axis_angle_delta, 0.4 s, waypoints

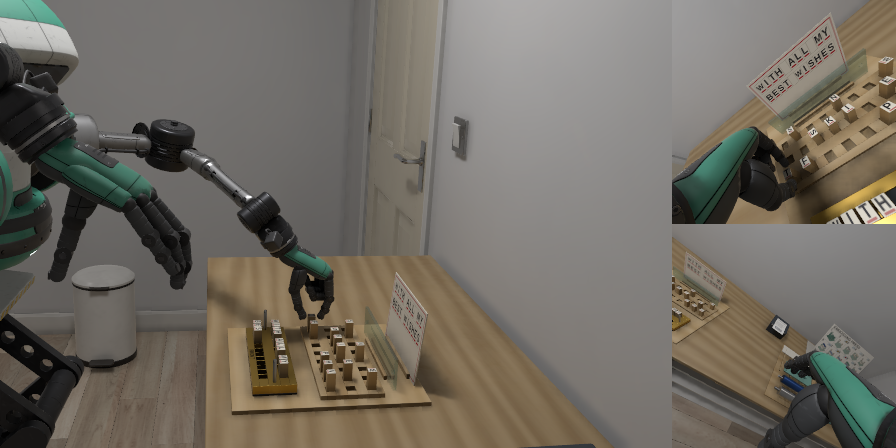R 338 -480 339, 0 0 -100, 100 0 0, 96, tips 15 -12 123, 21 106 124, 4 106 125, -13 107 122, -28 104 102. L 585 113 53, 0 -1 -100, -100 -7 0, 9, tips 15 -30 124, 15 -64 125, 7 -43 74, -10 -41 65, -21 -39 60. Base. Camera 470 -1180 579, 11 96 -26, 99 -11 4

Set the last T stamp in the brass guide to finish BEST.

right position: 0.0 0.0 0.0
left position: 0.0 0.0 -0.5; rotation: -0.09 -0.97 0.22 0.2; gripper: 0.8; thumb: 0.0 -0.2 0.0; index: 0.0 0.3 0.0; middle: 0.0 0.0 0.0; ring: 0.0 0.0 0.0; little: 0.0 0.0 0.0
base: 0.0 0.0 0.0
